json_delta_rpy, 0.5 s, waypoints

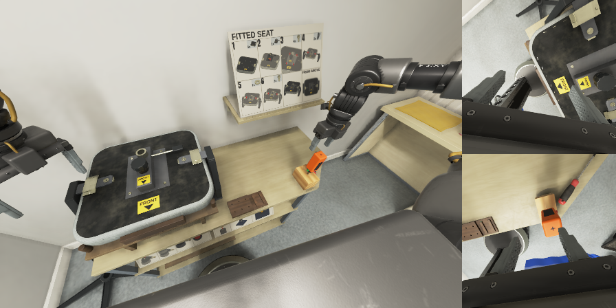R 454 -492 284, 0 1 -100, 7 -100 -1, 65. L 377 313 453, -11 12 -99, 81 -57 -16, 110. Base. Head -15 50. Camera 125 -20 753, 62 -17 -77, -26 -97 0

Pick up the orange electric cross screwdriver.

{"right": {"position": {"x": -2.1, "y": -28.5, "z": -9.8}, "rotation": {"roll": 0.1, "pitch": 0.0, "yaw": 2.5}}, "left": {"position": {"x": 0.1, "y": 0.3, "z": -0.1}}}
